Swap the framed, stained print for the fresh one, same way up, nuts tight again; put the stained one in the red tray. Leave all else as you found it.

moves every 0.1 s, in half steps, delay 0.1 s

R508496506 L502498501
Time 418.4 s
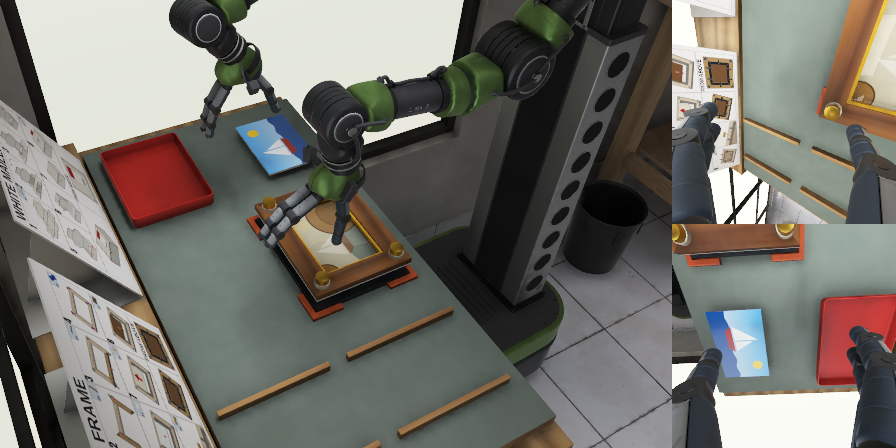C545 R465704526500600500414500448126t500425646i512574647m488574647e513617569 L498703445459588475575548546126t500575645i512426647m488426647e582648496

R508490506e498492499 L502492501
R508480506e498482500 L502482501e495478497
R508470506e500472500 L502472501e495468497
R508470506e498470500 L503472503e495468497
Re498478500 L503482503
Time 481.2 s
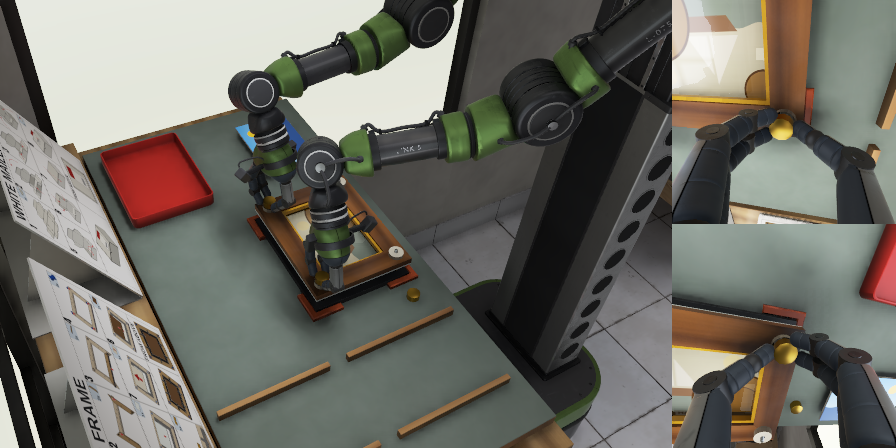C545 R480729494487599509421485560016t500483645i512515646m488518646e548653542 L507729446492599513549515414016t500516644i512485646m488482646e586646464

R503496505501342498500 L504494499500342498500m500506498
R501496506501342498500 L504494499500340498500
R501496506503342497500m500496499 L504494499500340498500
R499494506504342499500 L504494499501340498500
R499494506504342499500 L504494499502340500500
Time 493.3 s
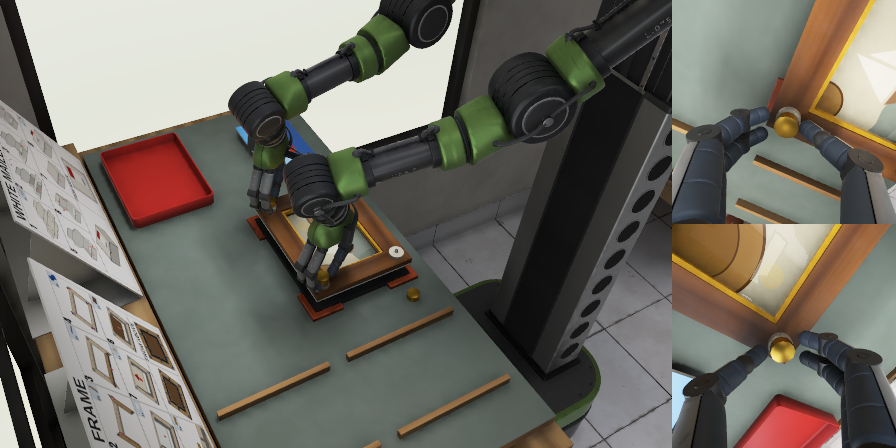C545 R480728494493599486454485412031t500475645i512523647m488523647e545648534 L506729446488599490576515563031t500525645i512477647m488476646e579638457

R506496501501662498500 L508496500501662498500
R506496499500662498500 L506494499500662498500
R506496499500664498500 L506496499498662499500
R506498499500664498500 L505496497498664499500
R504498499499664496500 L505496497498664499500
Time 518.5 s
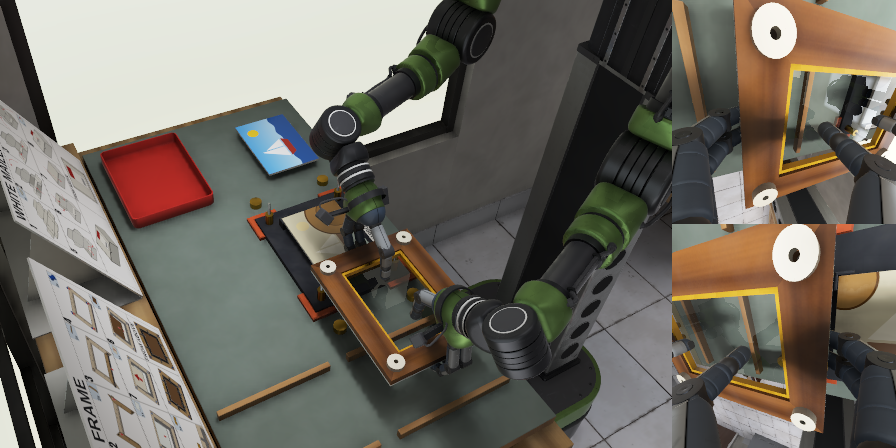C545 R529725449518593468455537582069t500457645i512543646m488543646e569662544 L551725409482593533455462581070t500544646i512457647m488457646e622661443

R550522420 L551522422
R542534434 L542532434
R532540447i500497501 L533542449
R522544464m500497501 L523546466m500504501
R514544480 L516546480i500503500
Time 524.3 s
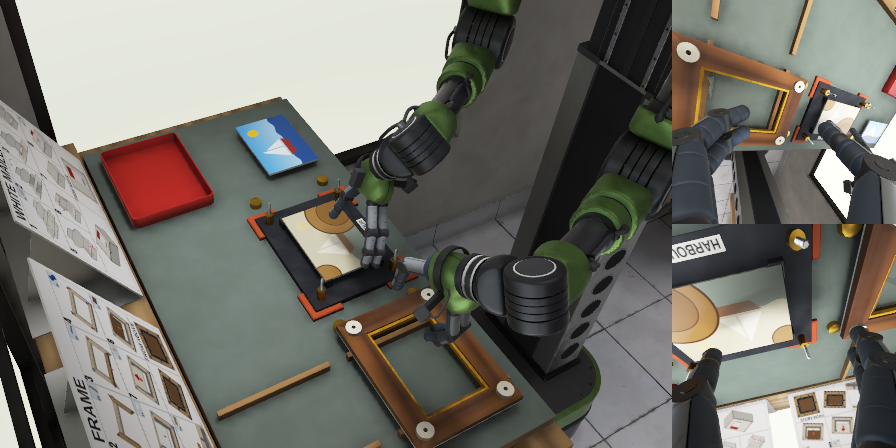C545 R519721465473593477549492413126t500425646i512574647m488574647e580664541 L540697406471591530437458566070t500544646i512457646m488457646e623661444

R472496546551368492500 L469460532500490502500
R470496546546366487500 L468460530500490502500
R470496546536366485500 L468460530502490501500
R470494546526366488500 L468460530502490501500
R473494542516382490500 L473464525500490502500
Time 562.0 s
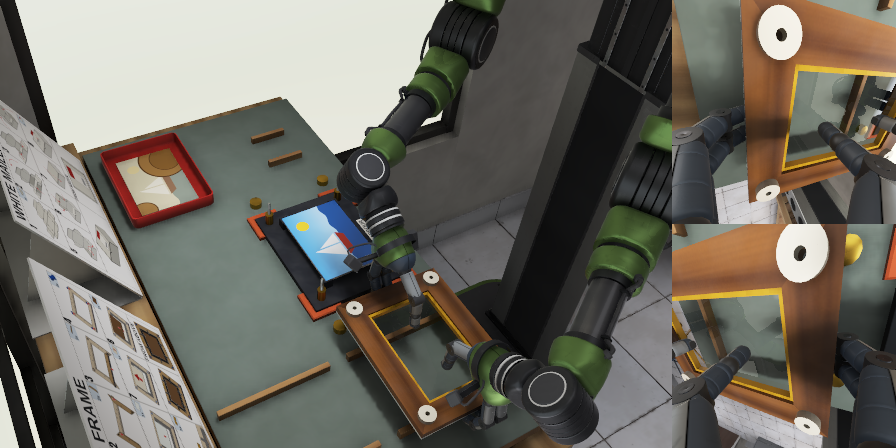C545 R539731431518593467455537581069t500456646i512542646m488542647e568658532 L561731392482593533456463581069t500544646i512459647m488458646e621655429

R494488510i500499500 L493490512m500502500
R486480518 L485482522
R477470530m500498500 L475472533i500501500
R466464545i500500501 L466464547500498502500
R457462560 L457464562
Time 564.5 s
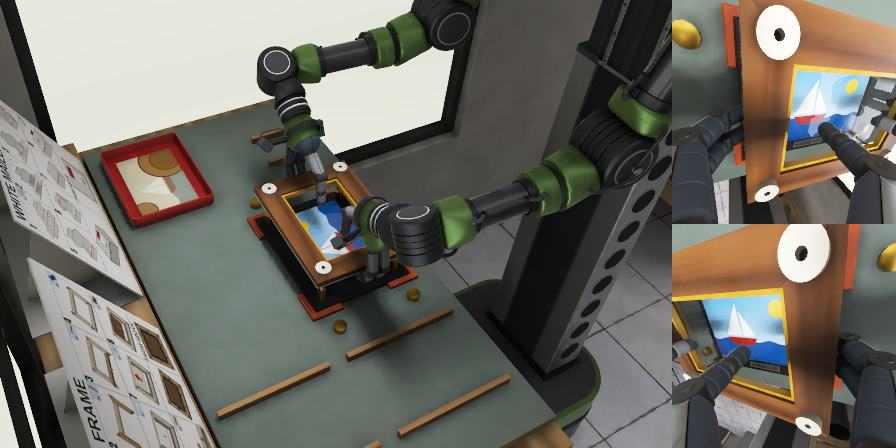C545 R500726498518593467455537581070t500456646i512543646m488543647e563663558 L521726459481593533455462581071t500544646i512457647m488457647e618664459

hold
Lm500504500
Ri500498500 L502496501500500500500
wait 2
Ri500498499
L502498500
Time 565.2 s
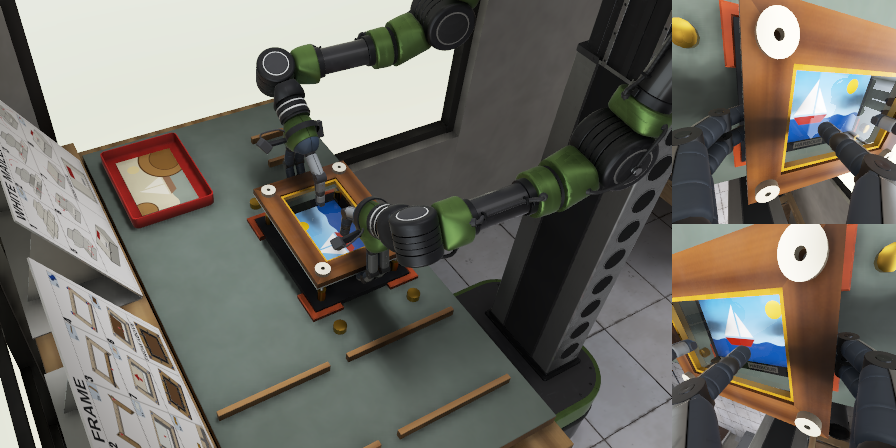C545 R500727498518593468455537581070t500456646i512543647m488543647e563663558 L521727459481592533455462581070t500544646i512457647m488457647e618663459

R504498499500500500500
R504500499498500499500 L502498500498500499500
R504504499
R504506499495500497500 L500496500495500497500
R504508499m500497499 L500498500495500497500
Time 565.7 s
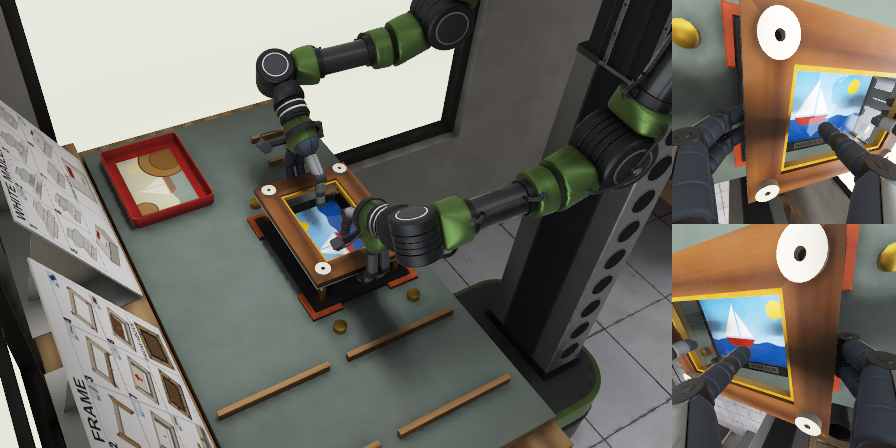C545 R500727498519592466456538581069t500456646i512542646m488543647e562663558 L521727459482593532455463581070t500544646i512457647m488457647e618663459

R504508499496500499500 L502502500i500502499
R502508500i500499500 L502504501498502499500
R502510500 L502508501
R502508500 L502508501
R502508500m500498500 L502506501i500501500
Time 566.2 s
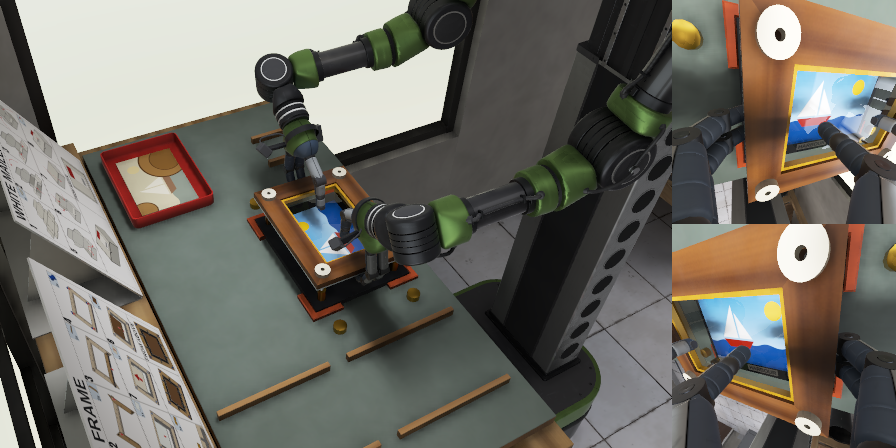C545 R500730498519591464456541580069t500456646i512543646m488542646e561662557 L521728459483594531455465582070t500544646i512457646m488457647e617663459

L502504501
Lm500503500
Rm500498501
Ri500500501 Li500502501
hold
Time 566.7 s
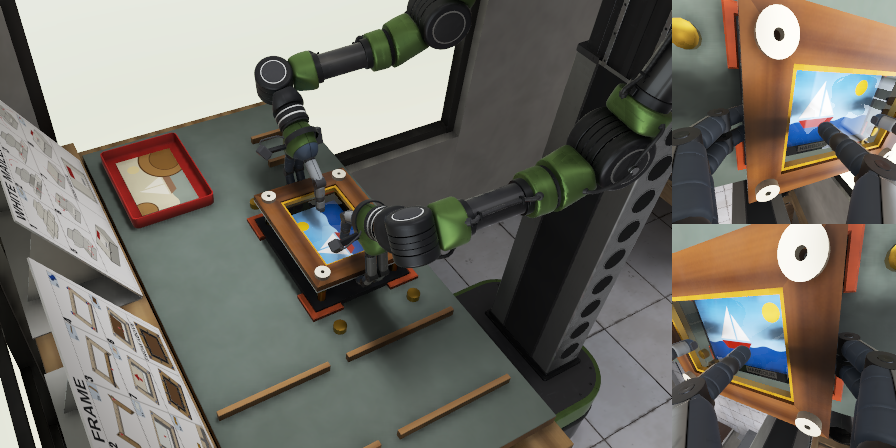C545 R500731498519591464456540580070t500456646i512543646m488543646e561662557 L521729459483594531455465582070t500544646i512457646m488457647e617663459

hold
Li500502500
Ri500498500
hold
hold
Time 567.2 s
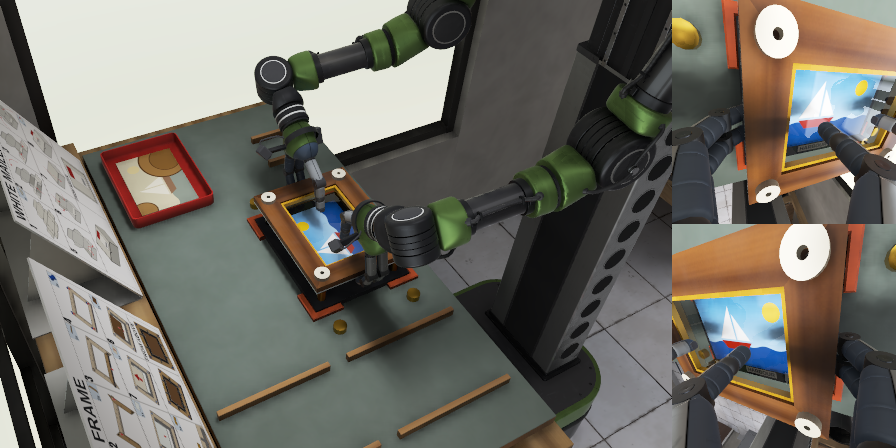C545 R500731498519591464456540580071t500456646i512544647m488543647e561662557 L521729459483594531455465582070t500544646i512457647m488457647e617663459

R504500501i500497500 L502500501
R504504501i500497500 L502504501
R504508501i500497499 L502508501
R504510499 L502510501
R504514499 L502514501i500502499
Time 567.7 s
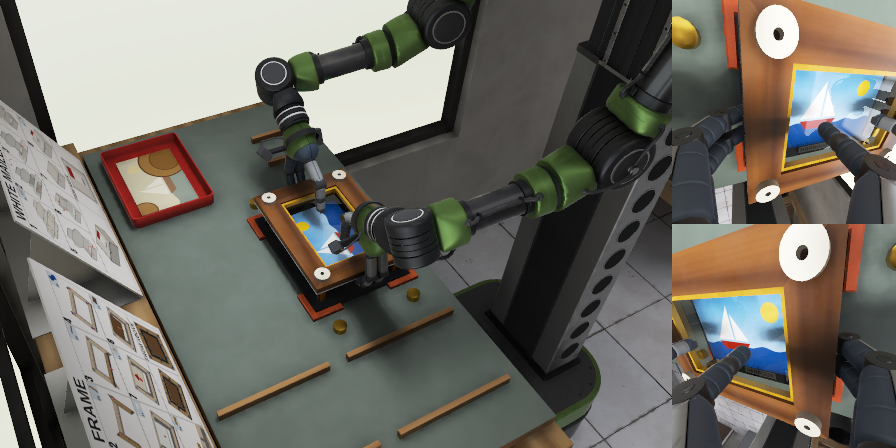C545 R500732498519591464456540580070t500456646i512543647m488543647e561662557 L521731459483594531455465582070t500544646i512457647m488457647e617663459

R504516499 L502516501
R502518500 L502518501
R502520501 L504520499
R501516506m500496500 L505518497
R498512511m500496499 L508512492
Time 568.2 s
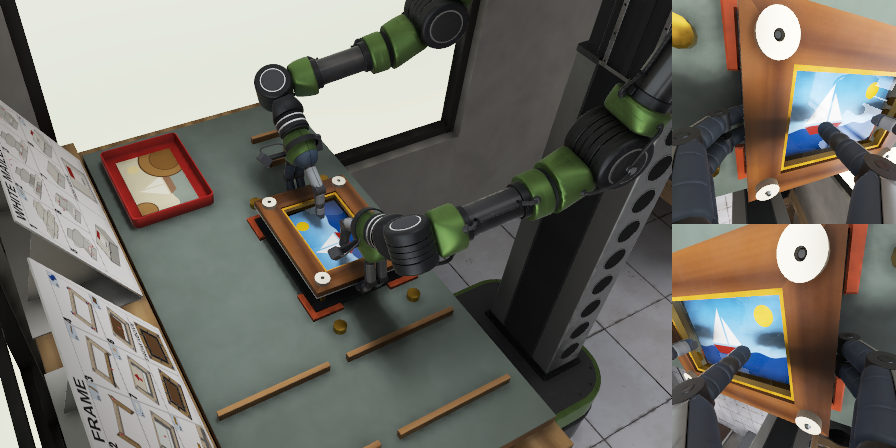C545 R500735498519591464456541580070t500456646i512542646m488543647e559662557 L521734459483594531455465582070t500544646i512457646m488457647e616663459

R494504518m500497499 L512504483
R489492523 L515492478
R488466526i500501501m500501500 L517466475i500499501m500499500
R489440523m500503500 L515440478m500498500
R494420516i500501500 L513420485m500497500
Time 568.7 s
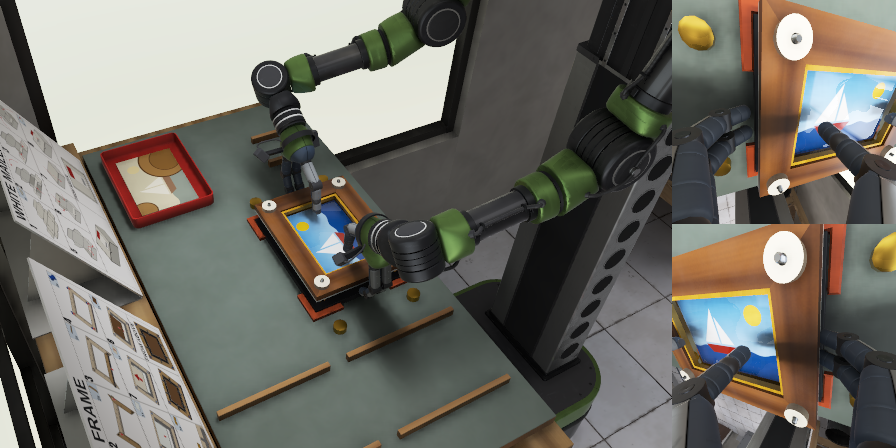C545 R498733502519592464456540580069t500456646i512542647m488542646e559662558 L524731455483594531455465582069t500544646i512457647m488459647e617663458

R498418511 L508418492
R501438506 L505438497
hold
hold
hold
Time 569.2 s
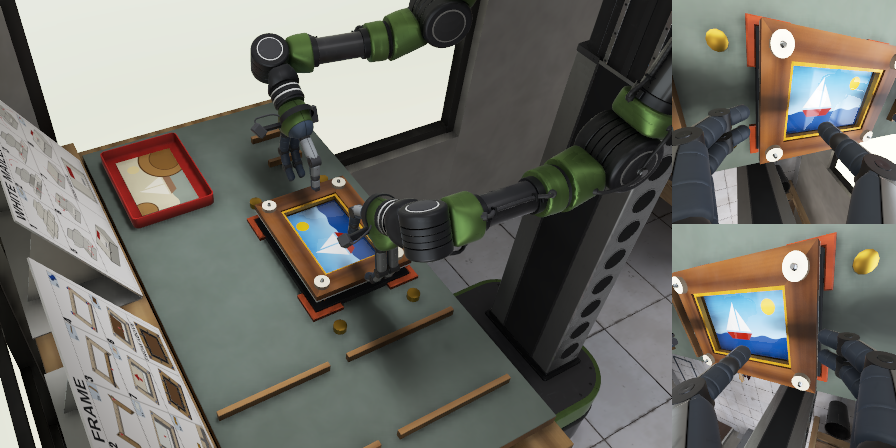C545 R497722503519592465456540580069t500456646i512542646m488543646e561663559 L525721454483594530455465582070t500544646i512457647m488457647e620664459

hold
hold
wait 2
R504498499 L504498499
R503498497 L503498497
hold
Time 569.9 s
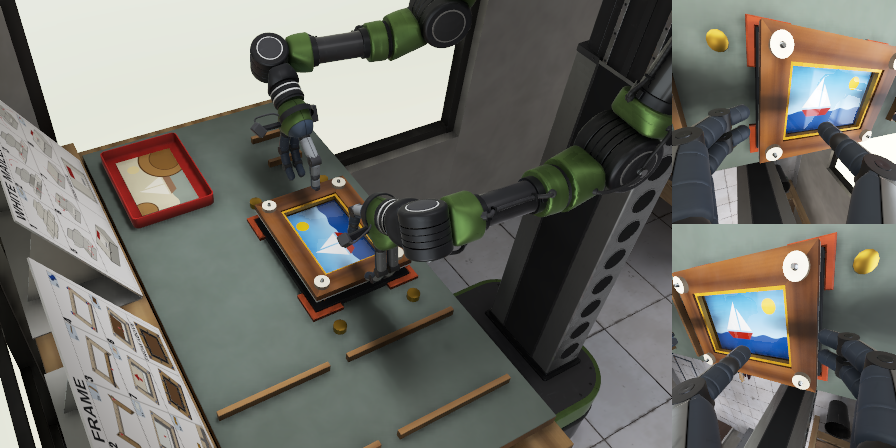C545 R497722503519592465456540580069t500456646i512542646m488543646e561663559 L524720454483594531455465582070t500544646i512457647m488457647e620664459

hold
hold
R500496500498484509500t500504499i500496500m500495500 L501500498498494500500t500496500i500504500m500504500
R496496501496464519500t500511499i500488500m500488500 L499500494496490499500t500488500i500512500m500512500
R490498502492438543500t500512499i500488500m500488500 L498502490493482498500t500488500
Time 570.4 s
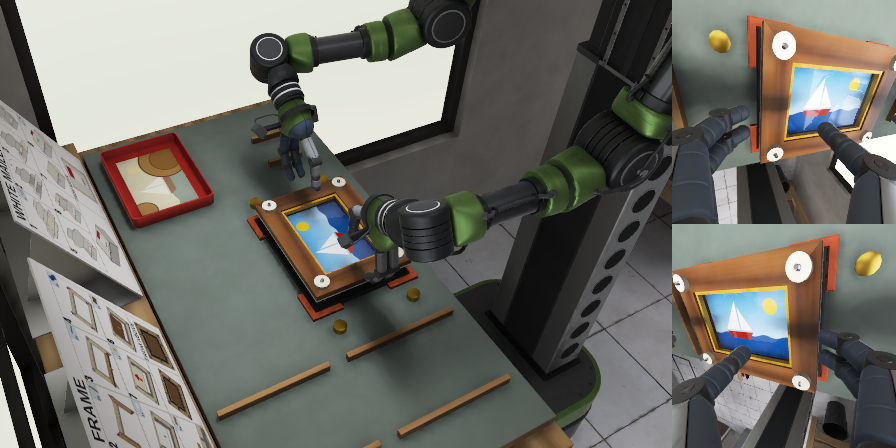C545 R497722503519592465452540578066t500458646i512541646m488541646e561663559 L525720453483594530454466582067t500543646i512459647m488459647e620664459

R487500505489416564500t500512500i500488500m500488500 L494500485493476496500t500488500i500512500m500512500
R487500505491404582500t500503500i500498500m500498500 L493502481492472494500t500497499i500503499m500502499
R489500505496398594500t500502500i500498500m500498500 L493502479490470494500t500493499i500506499m500506499
R487498505509394597500t500501500i500499500m500499500 L491502480490468492500t500498500i500502500m500501500
R486494503525392595500t500505499i500495499m500496499 L491502480490468492500t500495499i500504499m500504499
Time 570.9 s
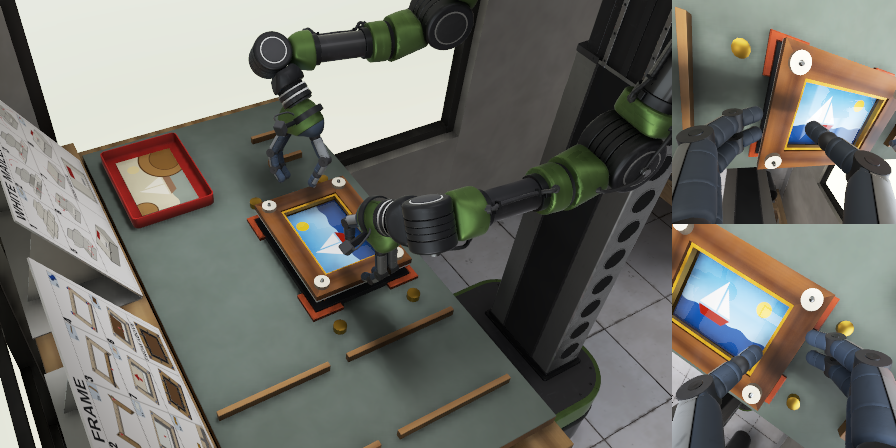C545 R493722504489593465404499527044t500469645i512530646m488530646e564663557 L523721449482596521438473573040t500528645i512472646m488471646e622665460

R483488504542390587500t500501500i500499500m500500501 L491502480492468492500t500500501i500501500m500502500
R480488503558388577500t500503500i500497500m500497500 L490502478492468492500t500497500i500502500
R476490504569386563500t500500501i500500501m500499501 L490504478492468492500t500501501i500500501m500500501
R474498504577384553500t500502500i500498500m500498500 L488504478492468492500
R472504505578382541500t500500501i500500501 L488502478492468492500
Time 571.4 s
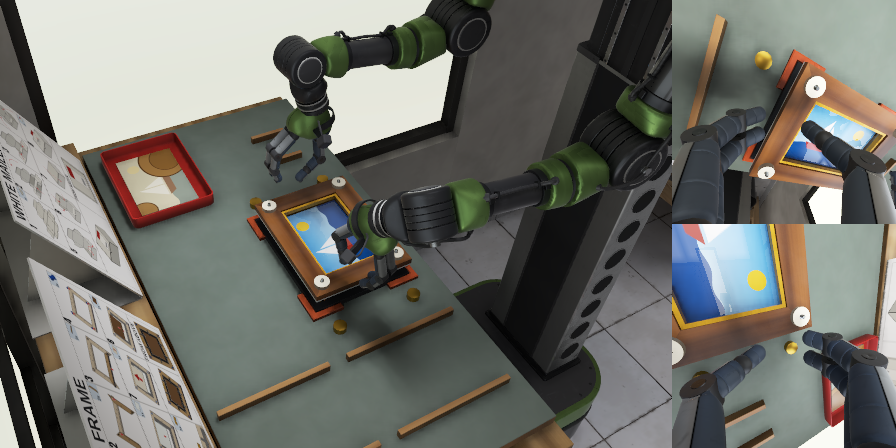C545 R489721505464590477422457454038t500472645i512527647m488527647e569665555 L521722445485598513423480561037t500527646i512473647m488473646e622665461

R472508505579378528500i500499500 L488502478492468492500t500501500
R473510507576374515500t500499500i500501500 L491502480493468489500
R473510507572370501500 L491502480493468489500
R473508509566366490500 L491502480493468489500
R471504509559364481500 L490504478493468489500
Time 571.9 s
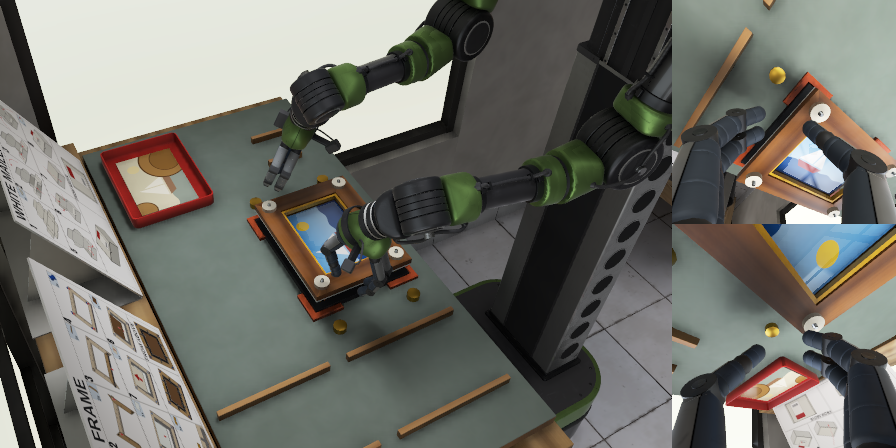C545 R482723506466594492505493400038t500472645i512527647m488527647e569663548 L518723440490599504409489541038t500528646i512473647m488473647e620664461

R471500509550362476500 L488504478495468489500
R472498511540360472500 L488502478495468489500
R470500511532358472500i500499500 L489502480497468488500
R470500511524356472500 L491502480497468488500
R470502511517354475500 L488502478497468488500
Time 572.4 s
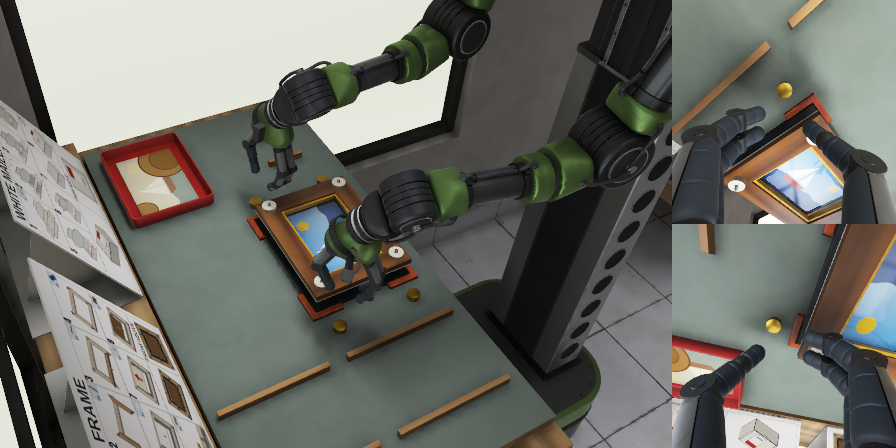C545 R477724507489599497580507440038t500472645i512527647m488527647e568663549 L516724436497600501403497522038t500528646i512473647m488473647e617663461

R469500510511360479500 L490502478498468490500
R471500509505380486500 L491502482498474492500
R477498508502408493500 L495500487499480494500
R487498505501442498500 L498500492
hold
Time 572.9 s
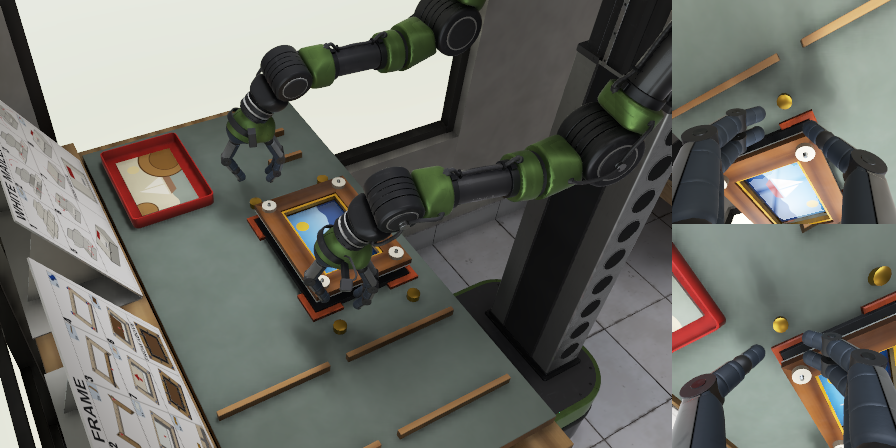C545 R472725508504600501598496519038t500472645i512527647m488527647e564663552 L514725432504600500400504504038t500528646i512473647m488473647e612661459

hold
hold
hold
hold
R502516501 L502514501
R502534501 L502534500
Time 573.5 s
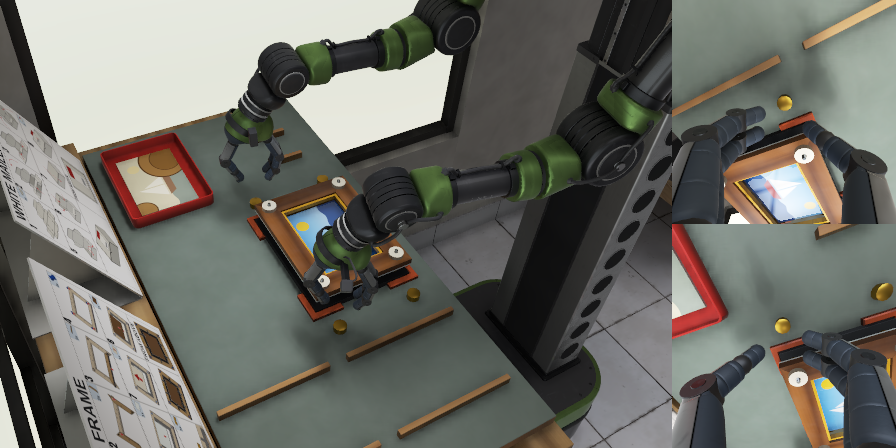C545 R472725509504600501596496527038t500472645i512527647m488527647e564663552 L514725432504600500400504502038t500528646i512473647m488473647e611661459

R501562504 L502562500
R501580504 L502580500
R500582502 L504580499500498498500
R500570502 L504570499
R502550501 L504550499
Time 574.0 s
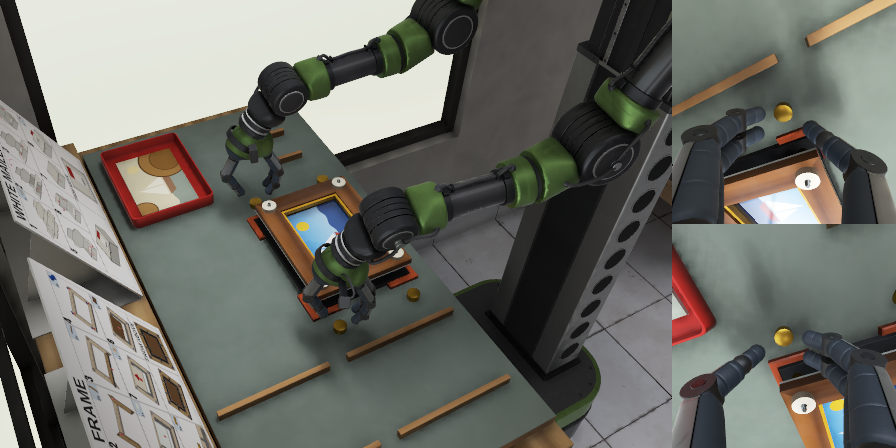C545 R472736509504600501596496527038t500472645i512527647m488527647e562662552 L514736431505600500400505502038t500528646i512473647m488473647e609660458

R504532501 L502532501
R504516501500500500500
hold
L502502501
hold
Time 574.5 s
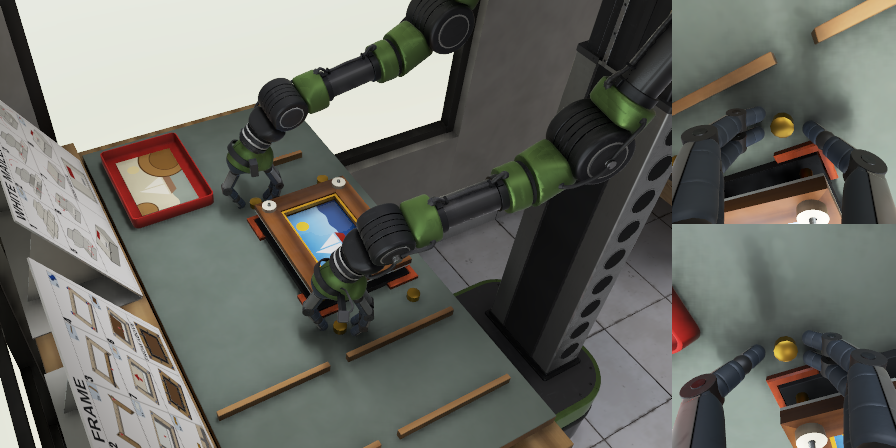C545 R472743509504600501596496527038t500472645i512527647m488527647e560661551 L514743431505600500400505502038t500528646i512473647m488473647e607659458

hold
hold
Rt500508500i500491500m500492500 Lt500492500i500509500m500509500
Rt500511500i500488500m500488500 Lt500488500i500513500m500512500
Rt500511500i500488500m500488500 L504500499500500500500t500488500i500513500m500512500
R502500501i500494500m500495500 Lt500497499i500503499m500502499
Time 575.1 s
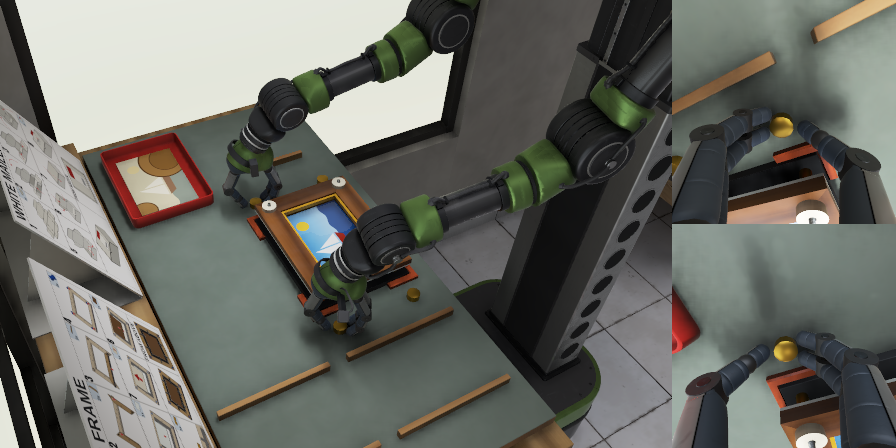C545 R472743509504600501596496527023t500479645i512519647m488519647e560661551 L514743431505600500400505502023t500520646i512481647m488480647e607659458

Rt500502500i500496500 Lt500495498i500504498m500504498
Rt500503499i500498499m500498499 Lt500492496i500506497m500506497
Rt500506498i500495498m500495498 Lt500492497
R502498501t500508497i500494497m500493497 L500496502
R502488501 L500486502
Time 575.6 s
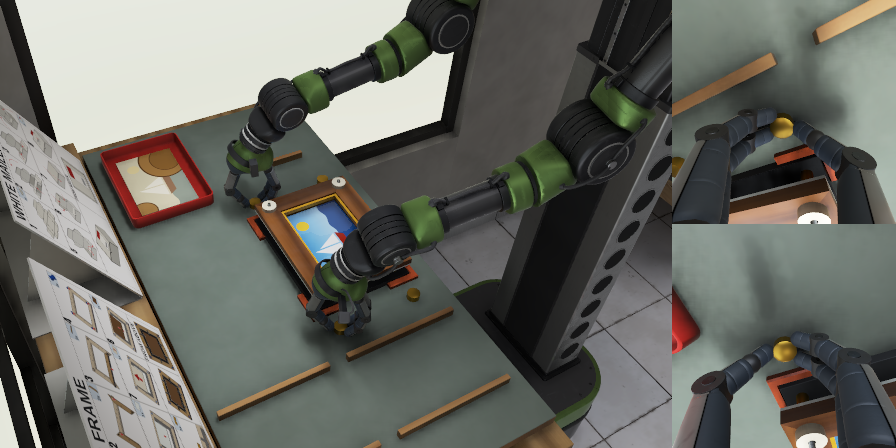C545 R471743509504600501596496527017t500481645i512515647m488516647e560661551 L514744431505600500400505502017t500517644i512484646m488483646e607659458

R502472501t500508497i500494498m500493498 L502472501
R502438500 L502438501
R503408497 L501408504
R512394483500498500500 L492394518
R522400464500494500500 L482402537500502500500
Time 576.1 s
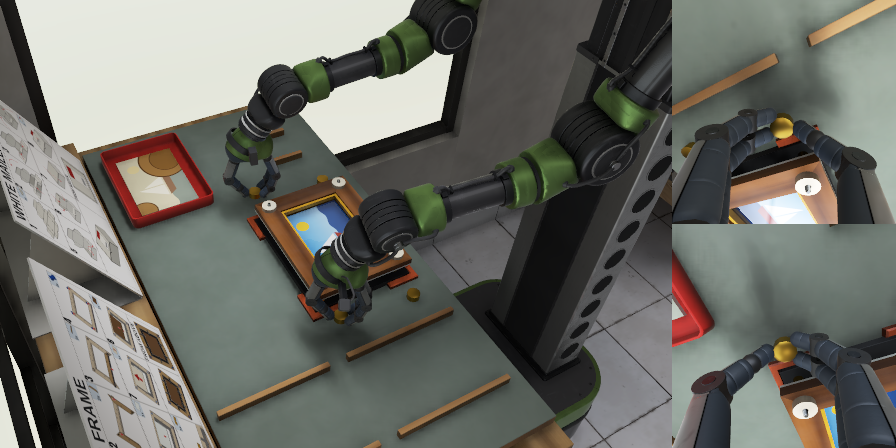C545 R472734509504600501596496527016t500482645i512515646m488516646e562662552 L514734432504600500400505502017t500517644i512484646m488483646e610660459

R536430436500490500500 L467434566
R546466417500486498500 L456466583500504500500
R542494426500488498500 L459492576
R530508447 L472506554
R518508473500496500500 L486508528
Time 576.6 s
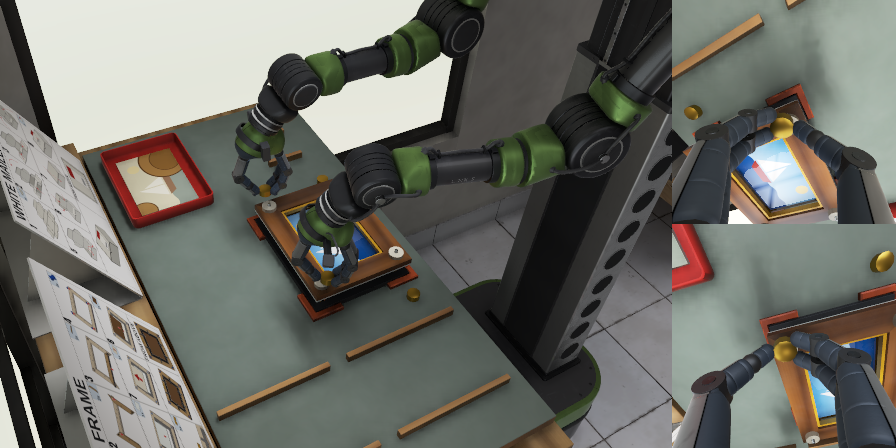C545 R478724496504600502594495534016t500482645i512515646m488516647e565662549 L507724444505600499400505503017t500517644i512484646m488483646e607659462

L497506513
hold
hold
hold
hold
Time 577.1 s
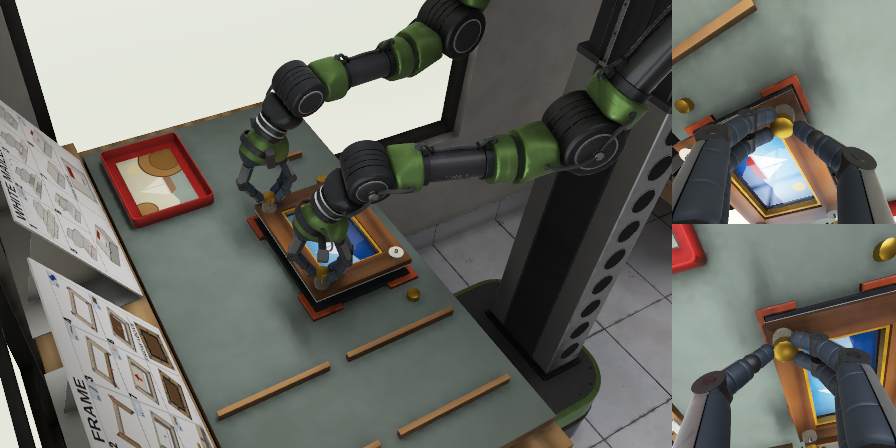C545 R480725494504600502594495535016t500482645i512515646m488516647e565662548 L506725446505600499400505504017t500517644i512484646m488483646e606659463

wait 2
R502504500 L502502500
R502508500498498500500 L502508500
R502512500 L502512500502500501500
R500512502 L502512500
R502512501 L502510500
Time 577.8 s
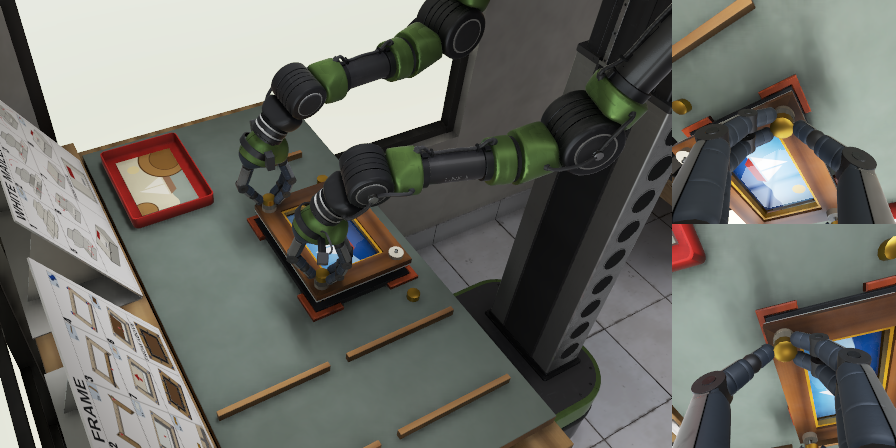C545 R480727494504600501593496536016t500482645i512515646m488516647e565662549 L506727446504600500400504504017t500517644i512484646m488483646e605659463

R502508501500504500500 L502508500500504500500
R502504501500524500500 L502504501498524500500
R502502501500550500500 L502502501498550500500
R502502501500586500500 L502502501500586500500
R502502501502616500500 L502502501500616500500
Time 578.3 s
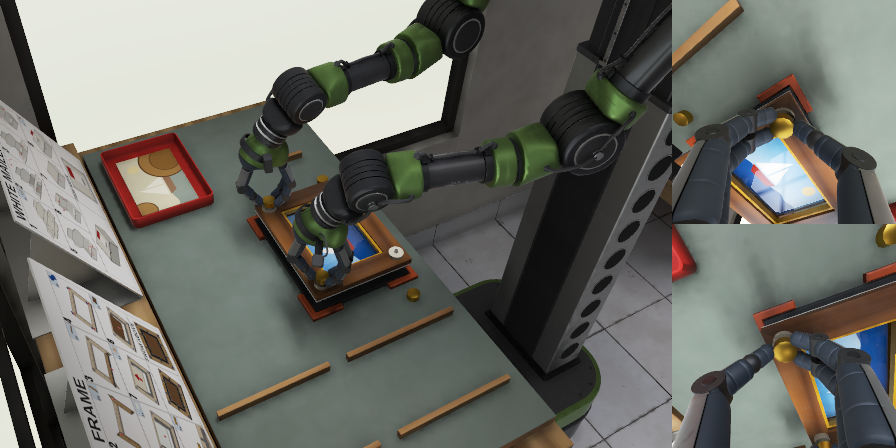C545 R480728494505600500598495521016t500482645i512515646m488516647e565662548 L506728446504600499402504519017t500517644i512484646m488483646e605658462

R502502501502638500500 L504502501502638500500
R502502501502650501500 L502502501502650500500
R502500501500656500500 L504500501500656500500
R502500501500660498500 L505500503498658499500
R500500502497660497500 L505500503493660498500
